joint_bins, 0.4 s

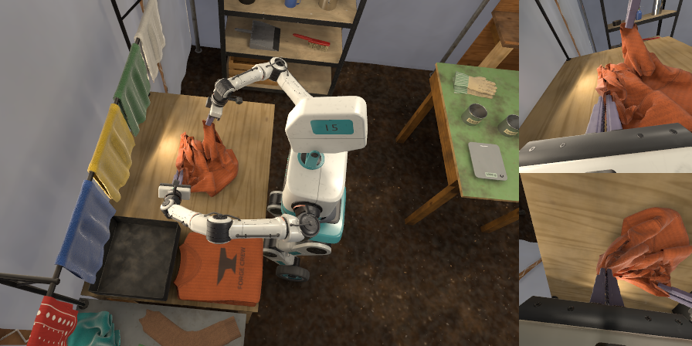R joints 95 48 -77 102 83 -93 46, 534 -222 969, 32 4 -95, -12 99 0, 3. L joints 106 19 -148 67 -144 -44 60, 615 18 874, 18 -85 -50, -98 -16 -9, 5. Torso joints 283. Base. Camera 203 672 2304, 3 -46 -89, -98 -18 6

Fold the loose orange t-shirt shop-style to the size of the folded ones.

133 137 133 137 135 120 128 5 128 128 128 128 128 128 128 13 128 128 128 128
